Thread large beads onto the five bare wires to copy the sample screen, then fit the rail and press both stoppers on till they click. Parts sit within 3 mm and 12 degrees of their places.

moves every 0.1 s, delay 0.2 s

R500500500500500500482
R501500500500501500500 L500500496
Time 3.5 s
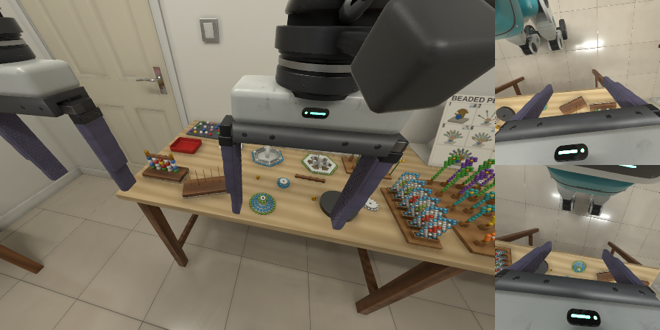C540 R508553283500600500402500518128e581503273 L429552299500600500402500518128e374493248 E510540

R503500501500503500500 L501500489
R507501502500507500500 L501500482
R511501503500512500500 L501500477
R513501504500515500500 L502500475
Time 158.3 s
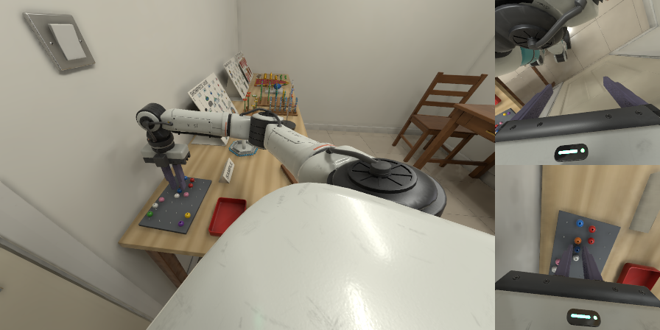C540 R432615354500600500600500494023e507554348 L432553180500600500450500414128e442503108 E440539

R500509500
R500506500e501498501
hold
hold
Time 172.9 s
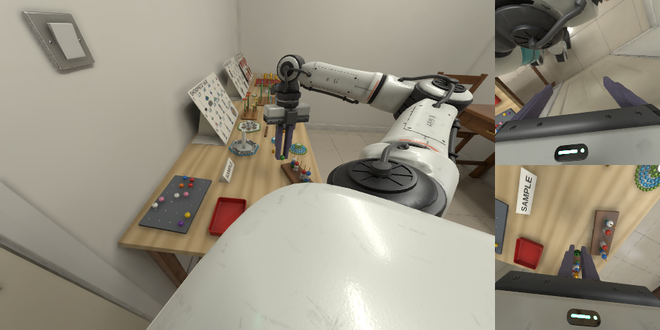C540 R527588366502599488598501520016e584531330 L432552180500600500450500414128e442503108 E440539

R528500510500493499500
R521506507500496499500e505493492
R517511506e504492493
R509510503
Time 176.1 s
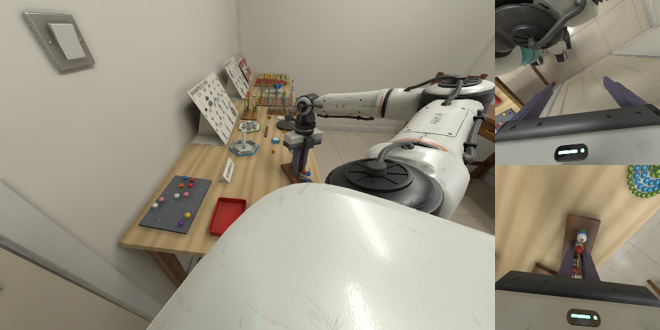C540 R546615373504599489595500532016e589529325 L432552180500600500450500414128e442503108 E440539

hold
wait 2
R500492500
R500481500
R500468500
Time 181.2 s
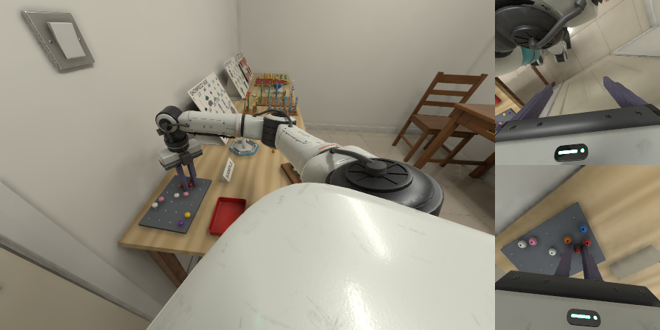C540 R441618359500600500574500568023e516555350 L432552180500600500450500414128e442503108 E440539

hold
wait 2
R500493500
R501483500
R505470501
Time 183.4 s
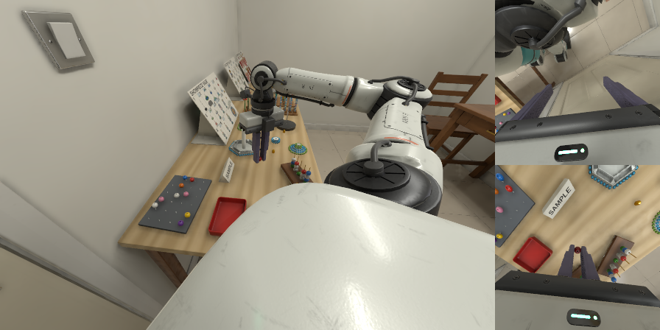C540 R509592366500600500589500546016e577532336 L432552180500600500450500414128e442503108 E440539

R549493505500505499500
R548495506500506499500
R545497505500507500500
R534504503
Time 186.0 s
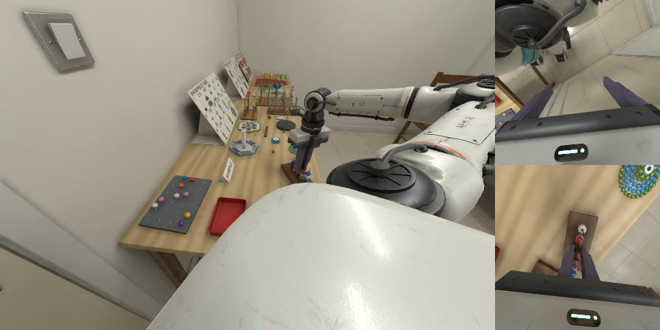C540 R546610372500600500595500532016e595527316 L432552180500600500450500414128e442503108 E440539

hold
R500500500500500500507
hold
hold
hold
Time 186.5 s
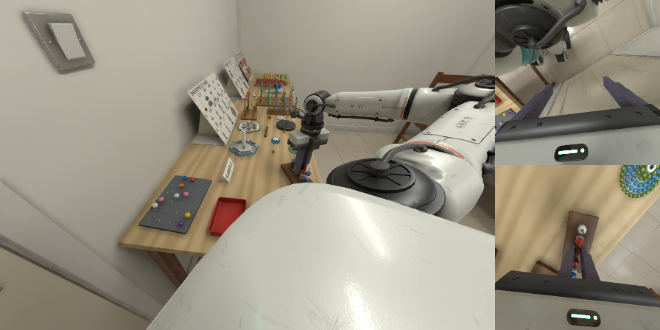C540 R546611372500600500595500532016e595527316 L432552180500600500450500414128e442503108 E440539

hold
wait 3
R500492500
R500482500
R500468500e502499496
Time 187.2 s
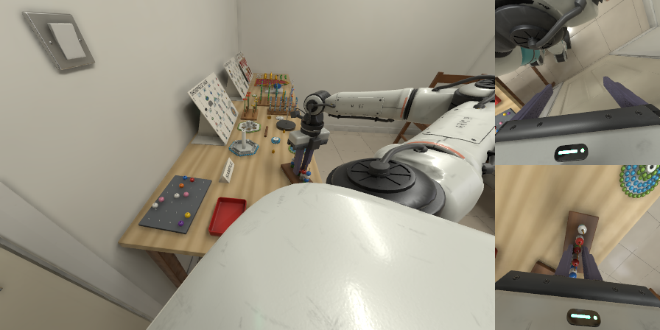C540 R546611372500600500595500532023e595527316 L432552180500600500450500414128e442503108 E440539

R499458499e502501497
R494457497
R487463494
R472480487
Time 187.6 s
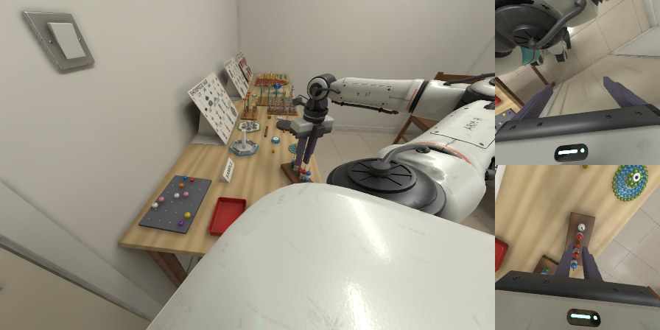C540 R546598371500600500595500532023e596527315 L432552180500600500450500414128e442503108 E440539

R459498482
R454507480
R453509479e483507524
R453509478e480510526
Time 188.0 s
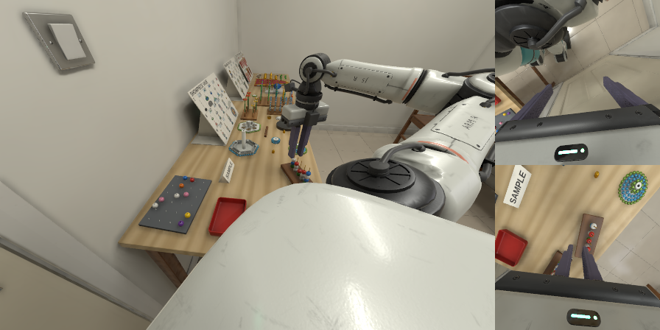C540 R534588366500600500595500532023e593526319 L432552180500600500450500414128e442503108 E440539

R453510478e476512528
R453510479
R453510479
R453510479
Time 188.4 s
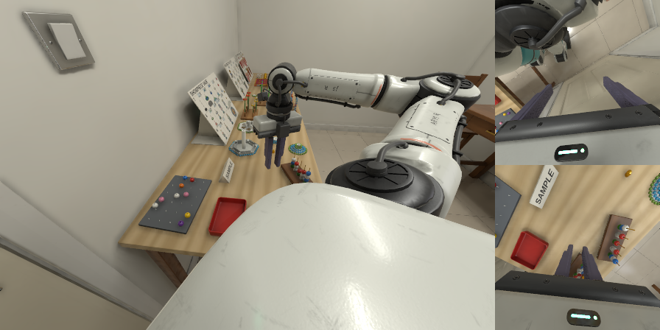C540 R513593357500600500595499532023e584530331 L432552180500600500450500414128e442503108 E440539

R453509479
R454509479
R454510479
R453509479500500500500
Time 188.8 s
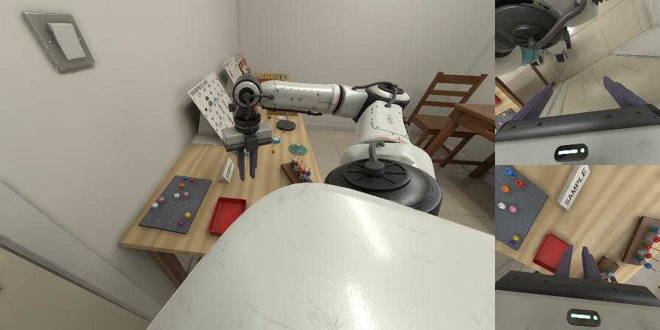C540 R492597347500600500595500532023e567537344 L432552180500600500450500414128e442503108 E440539

R453509479
R453509479
R454510480
R455512480
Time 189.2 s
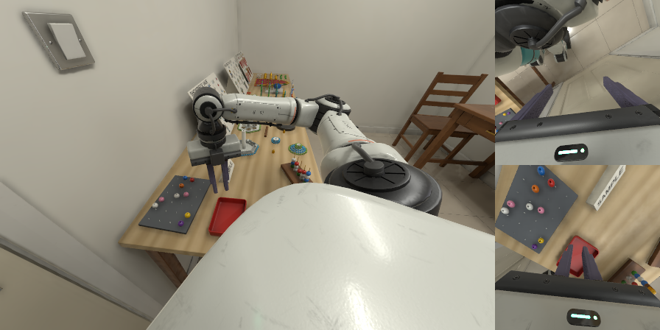C540 R471601338501600500595499532023e544547352 L432552180500600500450500414128e442503108 E440539

R459514481e458509497
R471517487
R483518493
R493514497
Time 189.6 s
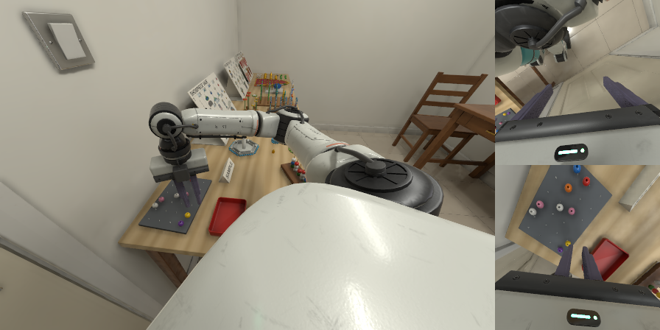C540 R452606329501600500595499532023e521553352 L432552180500600500450500414128e442503108 E440539

R499508500
R500503500
hold
hold
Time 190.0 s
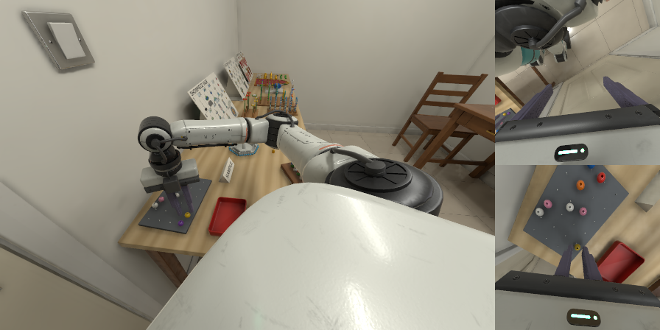C540 R447612327500600500595500532023e517555350 L432552180500600500450500414128e442503108 E440539

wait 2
R500503500
R500507500
R500511500
R500512500
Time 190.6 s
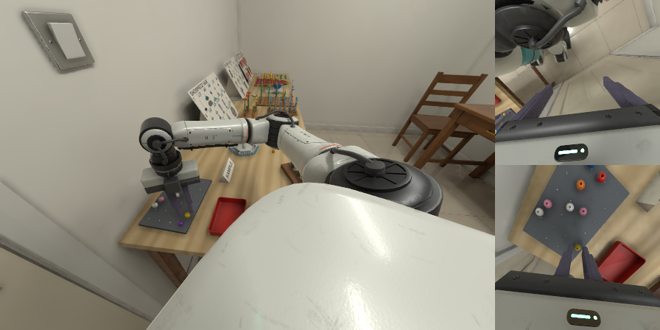C540 R447613327500600500595500532023e518555351 L432552180500600500450500414128e442503108 E440539

R500510500
R500506500
R500503500
hold
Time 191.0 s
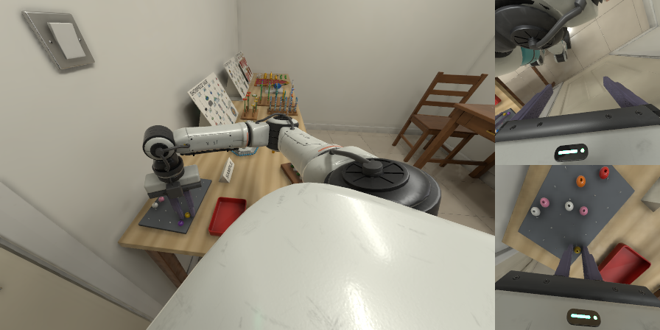C540 R447618327500600500595500532023e518557350 L432552180500600500450500414128e442503108 E440539

hold
R500500500500500500491
hold
hold
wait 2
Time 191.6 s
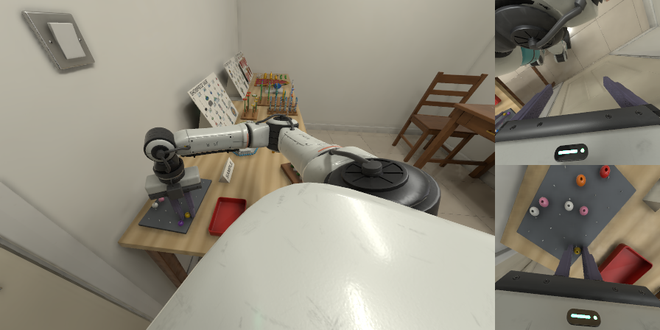C540 R447618327500600500595500532023e518557350 L432552180500600500450500414128e442503108 E440539

hold
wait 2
R500492500
R500482500
R505470503
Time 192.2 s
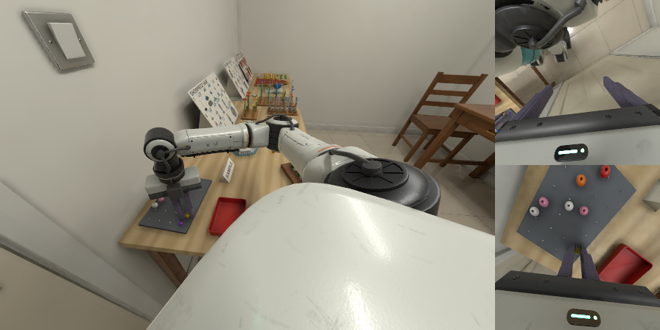C540 R447618327500600500595500532016e518557350 L432552180500600500450500414128e442503108 E440539

R513462506
R526467512
R538478517
R545486519
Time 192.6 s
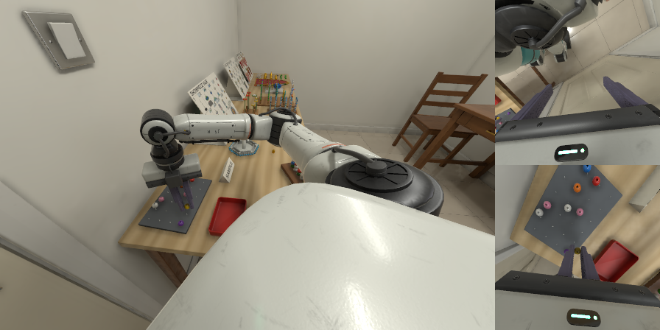C540 R450606328500600500595500532016e520553351 L432552180500600500450500414128e442503108 E440539

R546491520
R546493521
R547493521
R547492520
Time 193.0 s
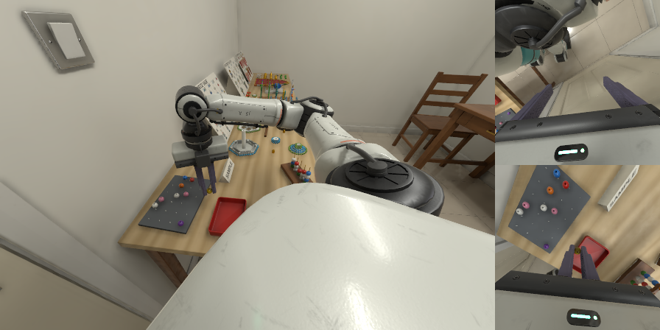C540 R468598336499600500595500532016e540547352 L432552180500600500450500414128e442503108 E440539

R547493520
R546493520
R546492521
R547492521
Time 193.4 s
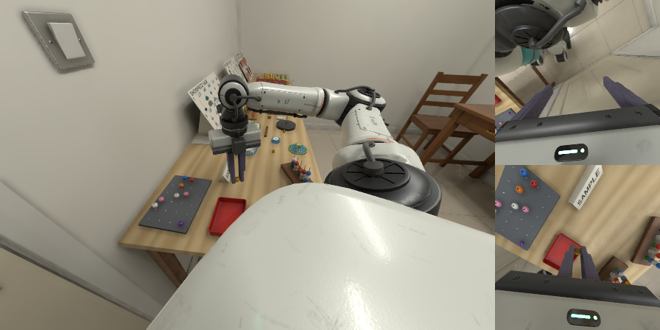C540 R489595346500600500595500532016e564538345 L432552180500600500450500414128e442503108 E440539

R547493521e536487470
R546493521
R547493521
R547493520
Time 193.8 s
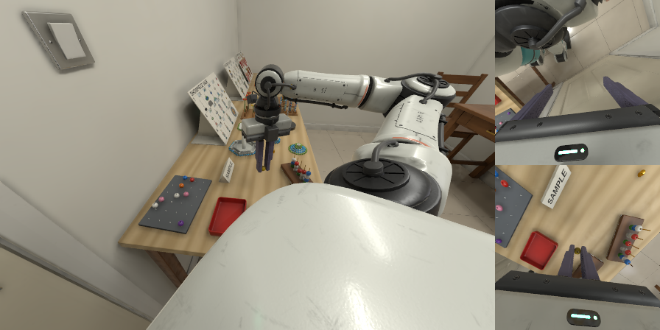C540 R510592355500600500595500532016e582530332 L432552180500600500450500414128e442503108 E440539

R546492520500500500500
R545494520
R543497519e511499483
R532504515e507501489
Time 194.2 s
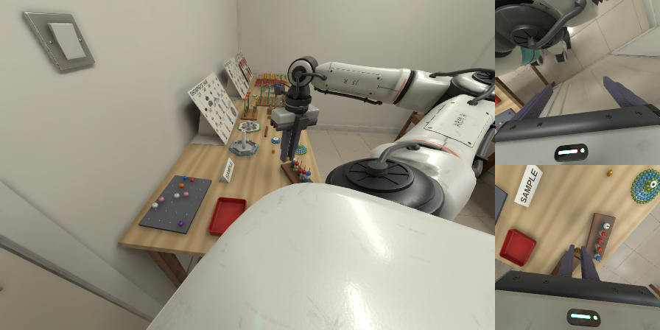C540 R531589364500600500595501532016e592526320 L432552180500600500450500414128e442503108 E440539

R520510509e504501494
R509510504
R502506501
R500503500
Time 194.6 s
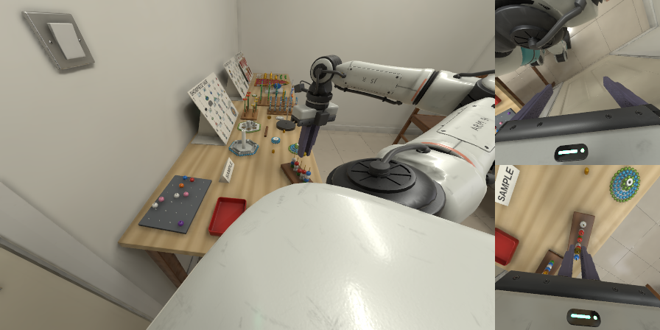C540 R546590370500600500595501532016e596526314 L432552180500600500450500414128e442503108 E440539

hold
hold
hold
hold
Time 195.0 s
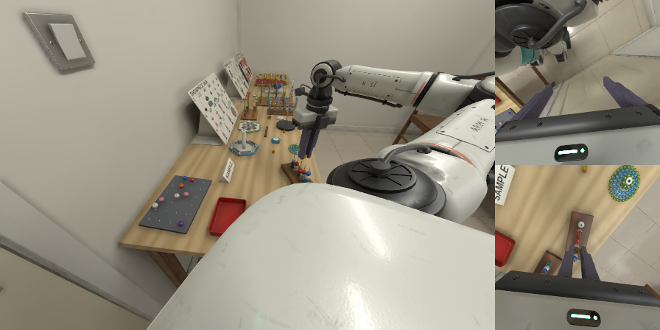C540 R547592371500600500595500532016e596526314 L432552180500600500450500414128e442503108 E440539

R499504503
R498509505
R499512504
R500511501
R500510500
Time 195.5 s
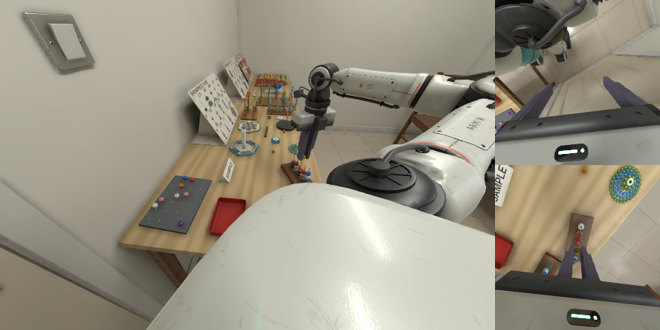C540 R546595372500600500595500532016e595526315 L432552180500600500450500414128e442503108 E440539

R500512500
R500518500
R500521500
R500518500
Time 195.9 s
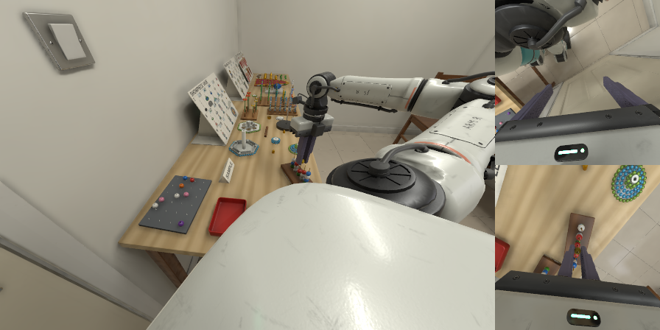C540 R546600372500600500595500532016e595526315 L432552180500600500450500414128e442503108 E440539

R500512500
hold
R500501500
hold
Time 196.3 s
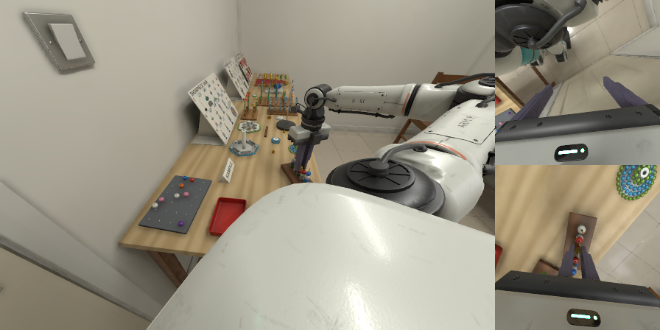C540 R546607372500600500595500532016e594527316 L432552180500600500450500414128e442503108 E440539

hold
R500500500500500500507
hold
hold
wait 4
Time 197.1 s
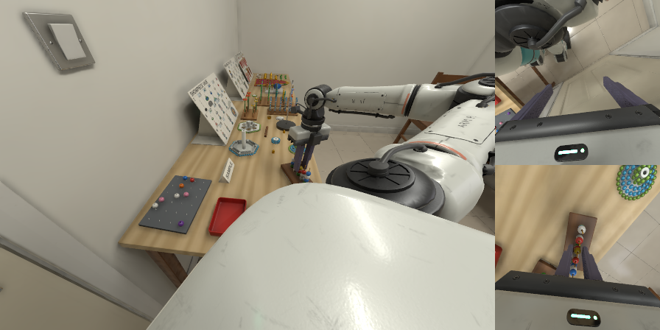C540 R546607372500600500595500532023e595527316 L432552180500600500450500414128e442503108 E440539

hold
R500492500e501503499
R500481500e502501497
R500467500e501500498
R498459499
R491464498500501500500
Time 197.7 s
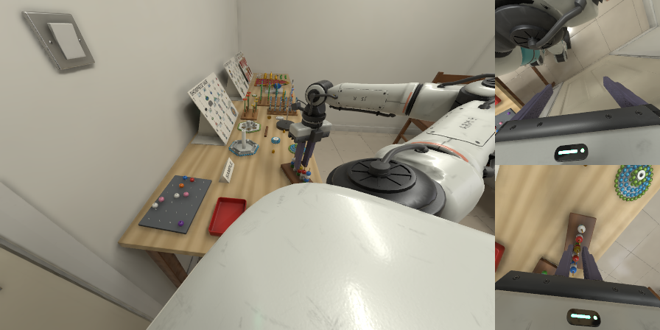C540 R546603372500600500595500532023e595527316 L432552180500600500450500414128e442503108 E440539

R483476496500503500500
R470490493499506500500
R458502490499508500500
R452508489500509499500
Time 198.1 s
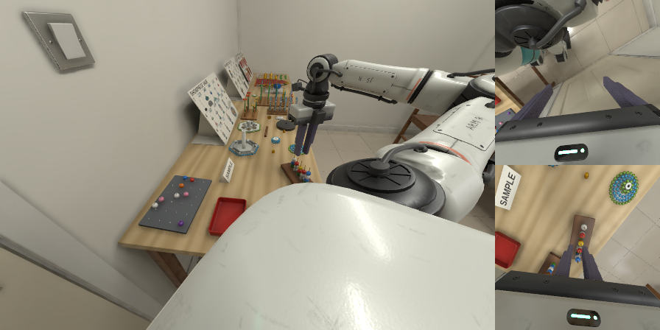C540 R542588371500600501595500530023e594526317 L432552180500600500450500414128e442503108 E440539

R450509488500509500500
R449509488500509500500
R449509488500510500500
R449509488500510501500
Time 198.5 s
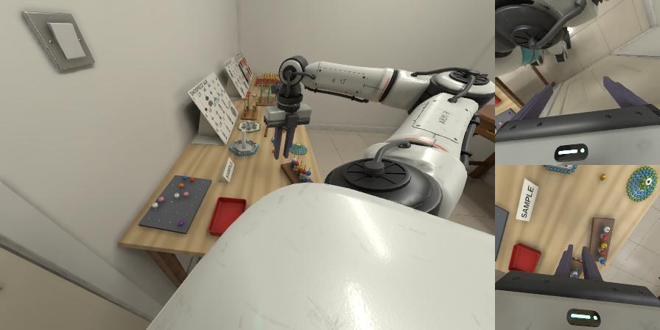C540 R522590366500600500598500518023e586528328 L432552180500600500450500414128e442503108 E440539

R449509488500509501500
R449509488500509500500
R448509489500510500500
R449509489500510501500
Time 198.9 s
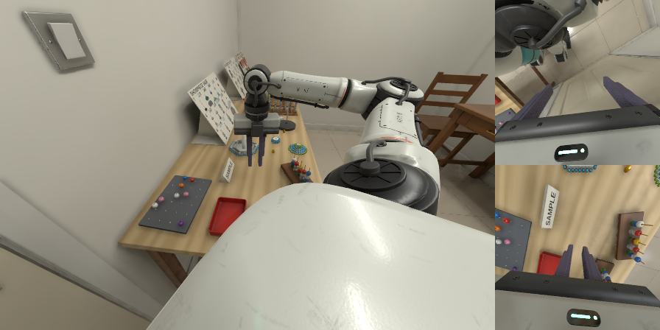C540 R499594361500600500600500503023e570535341 L432552180500600500450500414128e442503108 E440539

R449509488500509501500e453517515
R449509488500509500500e451515511
R449508489501509500500e449515507
R449510488501509500500e449514503
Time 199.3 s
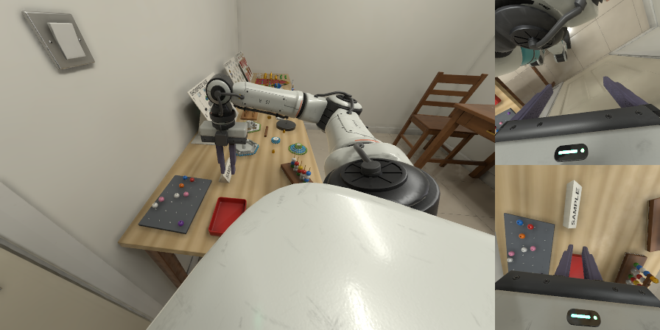C540 R476598356500600500599500488023e549545351 L432552180500600500450500414128e442503108 E440539

R449509488500509501500e451509500
R450508488500510501500e452508496
R452508489501510501500
R461510491501508501500
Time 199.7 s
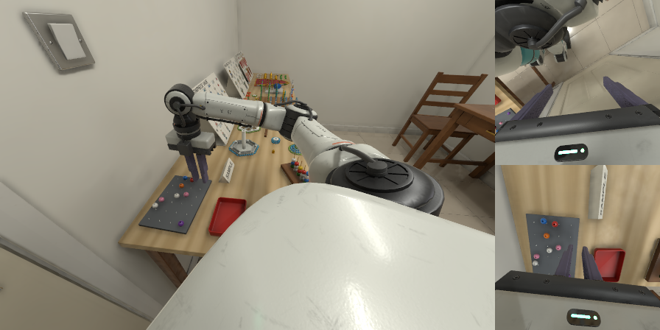C540 R453602350501600500596499474023e526550352 L432552180500600500450500414128e442503108 E440539

R471511494500506501500
R479514497
R485517497501501501500
R492514498
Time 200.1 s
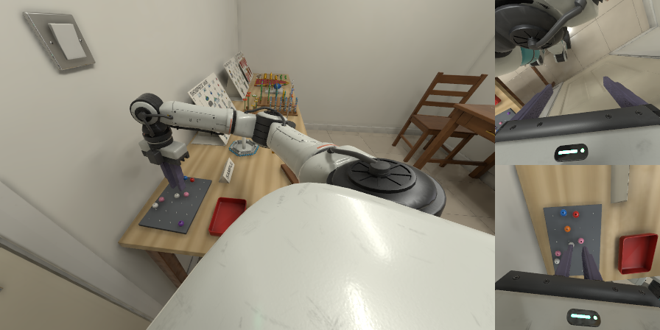C540 R435607346501600500592499461023e508554349 L432552180500600500450500414128e442503108 E440539

R498508500
hold
hold
R500500500
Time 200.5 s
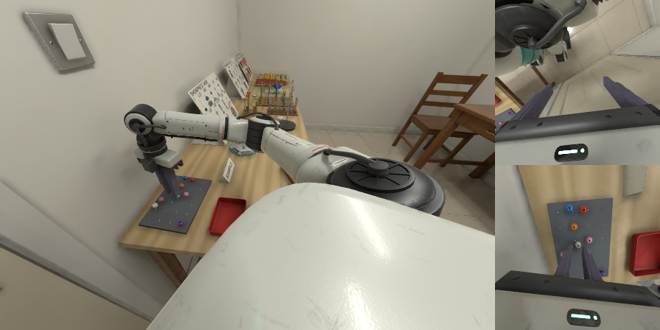C540 R431612346500600500592500461023e505556347 L432552180500600500450500414128e442503108 E440539

hold
hold
R501503500
R501507500
R501511500
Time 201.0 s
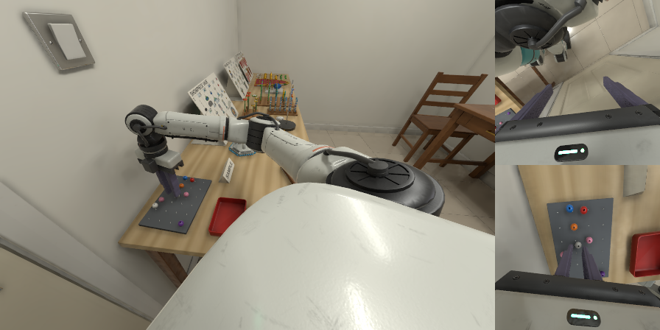C540 R431613346500600500592500461023e505556347 L432552180500600500450500414128e442503108 E440539

R500512500
R500510500
R500507500
hold
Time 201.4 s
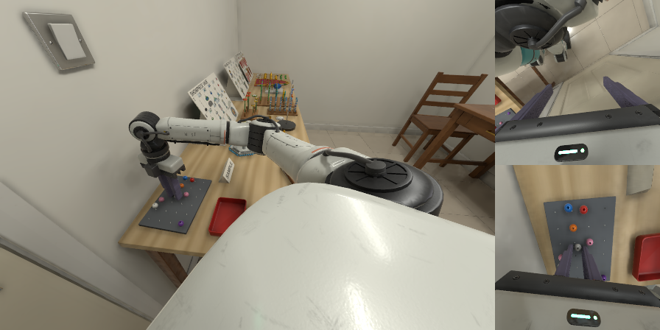C540 R431617346500600500592500461023e506558347 L432552180500600500450500414128e442503108 E440539

R500501500
R500500500500500500491
hold
hold
hold
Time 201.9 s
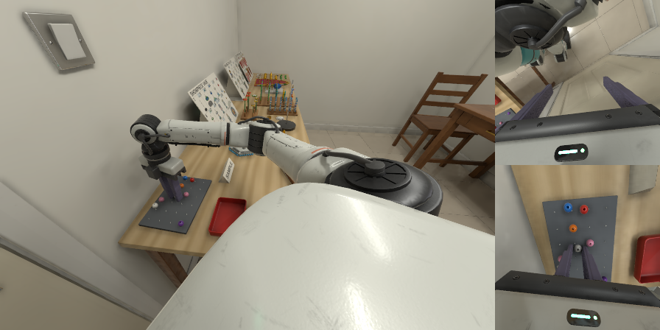C540 R431619346500600500592500461023e506558347 L432552180500600500450500414128e442503108 E440539

hold
hold
R500492500
R501481500
R506469501
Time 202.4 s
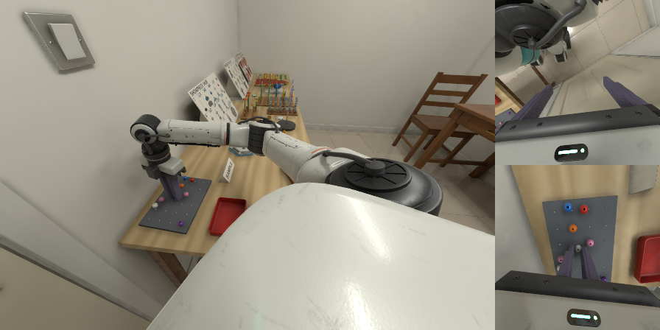C540 R431618346500600500592500461017e506558347 L432552180500600500450500414128e442503108 E440539

R513463502
R524469504499496500500
R533480505499492500500
R543487507500491499500
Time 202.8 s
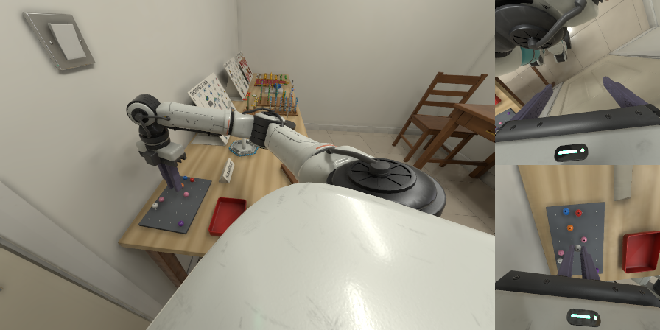C540 R435605346499600501592501462017e508554349 L432552180500600500450500414128e442503108 E440539

R550491507500491499500
R553493507499490500500
R554494508499490499500
R554493508499491499500
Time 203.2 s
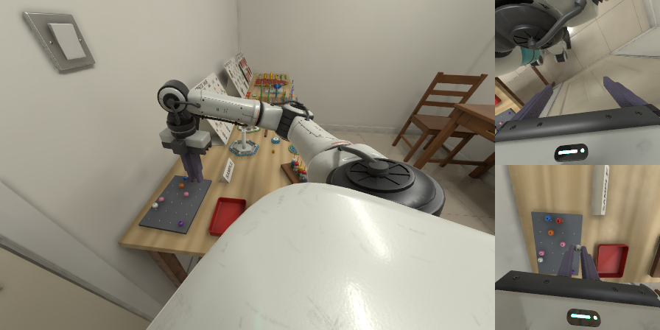C540 R456599349499600501597501475017e526550352 L432552180500600500450500414128e442503108 E440539

R553493508499491499500
R553493508500490499500
R553493508500490500500
R554493508499491500500
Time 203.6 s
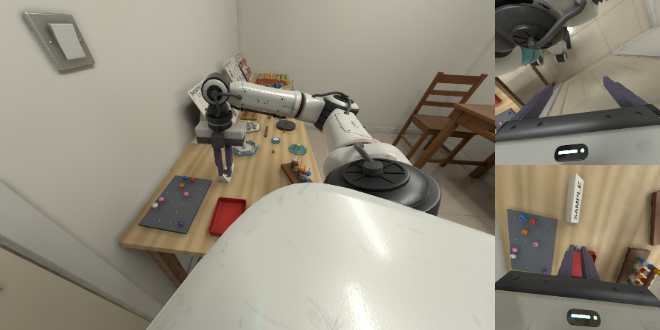C540 R480596353500600500599500490017e550544350 L432552180500600500450500414128e442503108 E440539

R553493508499491499500e547478472
R553493508500490499500e541480469
R553492508500490500500e539482465
R553492508499491500500e536484463
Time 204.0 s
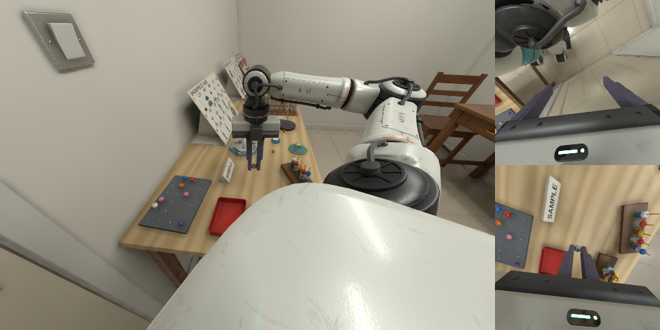C540 R503592356500600500600500505017e574533339 L432552180500600500450500414128e442503108 E440539

R553493508500491500500e530488463
R552493508500490499500e526493465
R550493508500490499500
R542496507500491499500
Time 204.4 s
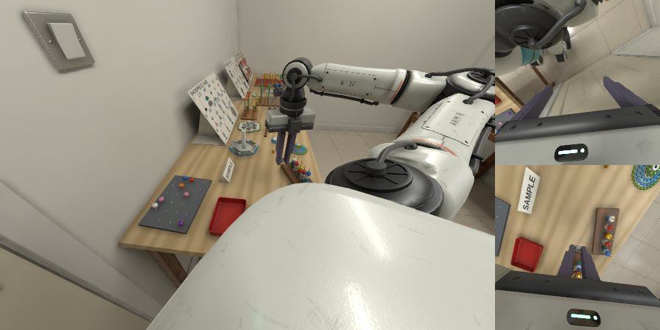C540 R527589360499600500598501519017e590526322 L432552180500600500450500414128e442503108 E440539

R533500505500492499500
R525505504500495500500
R519510503
R511510502
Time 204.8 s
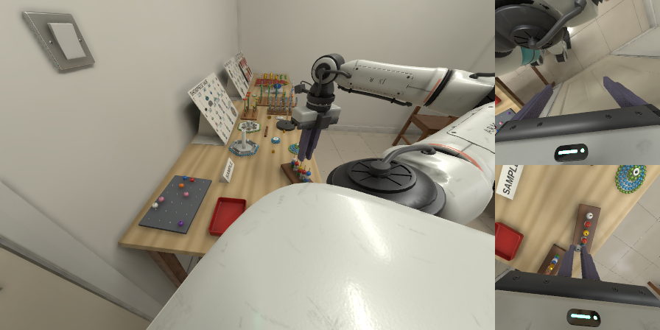C540 R545588363500600500595500532017e597525310 L432552180500600500450500414128e442503108 E440539

R503506501
R500503500
hold
hold
